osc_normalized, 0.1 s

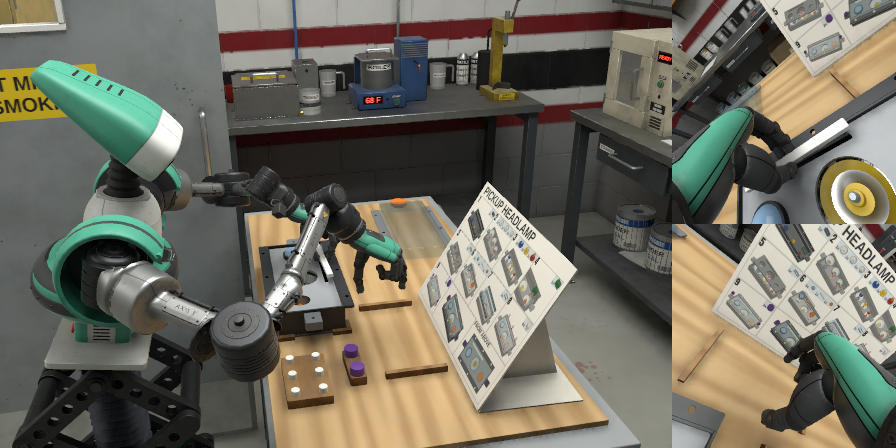R 549 -140 135, 1 1 -100, 100 -5 1, 46, tips 15 5 125, 15 89 126, 6 44 75, -10 40 66, -21 39 60. L 462 103 95, 10 2 -100, -99 -4 -10, 9, tips 16 -34 124, 23 -58 125, 6 -58 125, -10 -43 56, -22 -42 51. Base. Camera 293 -1270 773, 14 91 -40, 99 -16 -3

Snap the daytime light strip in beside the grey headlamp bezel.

[0.000, 0.000, 0.000, 0.000, 0.000, 0.000, 0.03, 0.000, 0.000, 0.000, 0.000, 0.000, 0.000, 0.000, 0.000, 0.000, 0.000, 0.000, 0.000, 0.000, 0.000, 0.000, 0.001, -0.001, -0.017, 0.000, 0.000, 0.000, 1.00, 0.000, 0.000, 0.000, 0.000, 0.000, 0.000, 0.000, 0.000, 0.000, 0.000, 0.000, 0.000, 0.000, 0.000, 0.000, 0.000, 0.000, 0.000]
